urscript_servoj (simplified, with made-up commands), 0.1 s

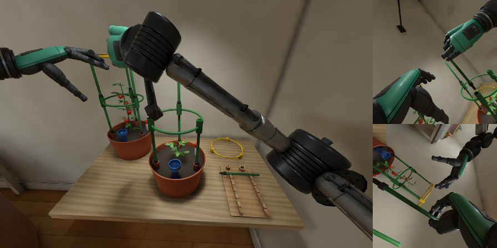R joints 92 10 -55 104 14 -70 -37, 589 88 556, 98 -20 0, 20 98 0, 6, tips 16 36 124, 24 57 126, 6 58 125, -10 43 55, -22 42 50. L joints 61 45 -4 98 92 -66 -21, 586 232 492, 48 -53 -70, -48 51 -72, 95, tips 15 9 124, 21 -101 126, 4 -102 125, -13 -103 122, -28 -101 104. Torso joints 201. Base. Head -4 19. Camera 174 -5 574, 87 -7 -49, -7 -100 1
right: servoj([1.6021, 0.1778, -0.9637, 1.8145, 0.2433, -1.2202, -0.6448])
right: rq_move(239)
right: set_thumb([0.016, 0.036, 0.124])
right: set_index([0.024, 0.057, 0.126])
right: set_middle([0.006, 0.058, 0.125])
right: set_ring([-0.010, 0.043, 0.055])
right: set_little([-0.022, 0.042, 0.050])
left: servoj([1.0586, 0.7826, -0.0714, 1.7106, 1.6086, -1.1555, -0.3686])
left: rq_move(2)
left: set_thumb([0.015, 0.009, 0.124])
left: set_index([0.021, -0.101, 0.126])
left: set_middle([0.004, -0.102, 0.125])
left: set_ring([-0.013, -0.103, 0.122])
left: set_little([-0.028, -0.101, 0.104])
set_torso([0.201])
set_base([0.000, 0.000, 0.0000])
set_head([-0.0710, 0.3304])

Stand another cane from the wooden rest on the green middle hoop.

right: servoj([1.5906, 0.1822, -0.9682, 1.8204, 0.2356, -1.2123, -0.6403])
right: rq_move(255)
right: set_thumb([0.018, 0.049, 0.120])
right: set_index([0.022, 0.049, 0.123])
right: set_middle([0.006, 0.053, 0.123])
right: set_ring([-0.010, 0.043, 0.056])
right: set_little([-0.021, 0.042, 0.051])
left: servoj([1.0571, 0.7828, -0.0699, 1.7102, 1.6100, -1.1555, -0.3699])
left: rq_move(3)
left: set_index([0.021, -0.103, 0.126])
left: set_little([-0.028, -0.102, 0.104])
set_base([0.000, 0.000, 0.0002])
set_head([-0.0716, 0.3320])
